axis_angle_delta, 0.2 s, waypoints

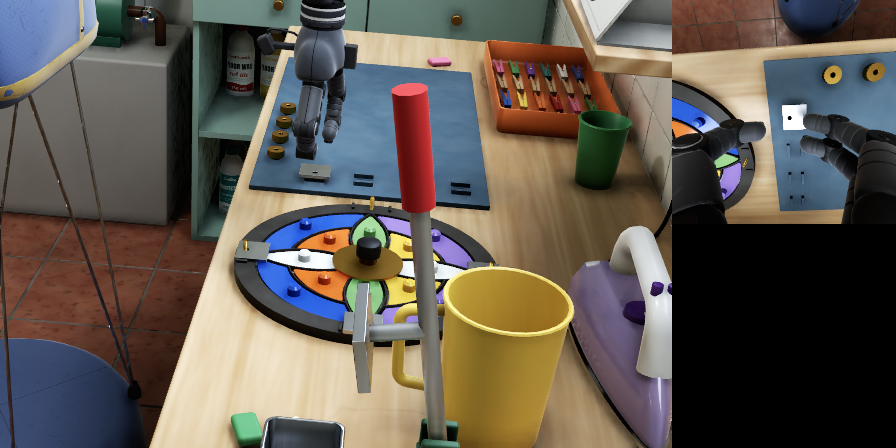R 613 -177 904, 0 -1 -100, 0 100 -1, 42, tips 0 -33 159, 15 31 160, -15 31 160. Base. Camera 870 -1579 1522, -14 88 -46, 98 19 7

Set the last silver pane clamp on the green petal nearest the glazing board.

position: 0.2 1.8 -1.5; rotation: 0.07 -0.01 1.00 6.5; gripper: 4.2; thumb: 0.0 0.0 0.0; index: 0.0 -0.1 0.0; middle: 0.0 -0.1 0.0
base: 0.0 0.0 0.0
